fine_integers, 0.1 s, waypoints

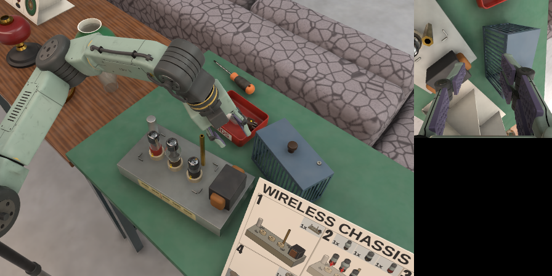R 752 -149 206, 38 -14 -91, 90 -14 40, 50. Base. Camera 452 -512 833, 32 49 -81, 83 -56 -2
75160,-14923,20576,21129,17759,2919,4981,0,0,0

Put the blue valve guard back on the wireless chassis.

77463,-16858,20276,24332,12016,5035,4985,-8,45,0
